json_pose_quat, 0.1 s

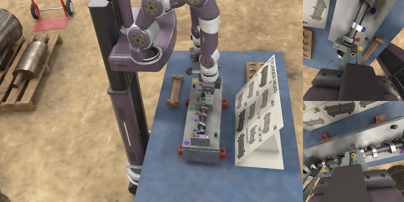R 324 -243 186, 1 0 -100, -10 -99 0, 22. L 272 -48 185, 0 0 -100, -96 -26 0, 22. Base. Camera 386 -1273 1196, -22 69 -69, 98 19 -12
{"right": {"position": [0.324, -0.243, 0.186], "rotation": [0.000, -0.999, 0.052, -0.004], "gripper": 0.022}, "left": {"position": [0.272, -0.048, 0.185], "rotation": [0.002, -0.795, 0.607, 0.001], "gripper": 0.022}, "base": [0.000, 0.000, 0.000]}

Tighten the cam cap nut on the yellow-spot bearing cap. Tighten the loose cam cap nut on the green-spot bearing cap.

{"right": {"position": [0.324, -0.243, 0.185], "rotation": [0.000, -0.980, -0.197, -0.002]}, "left": {"rotation": [0.001, -0.854, 0.520, -0.002]}}
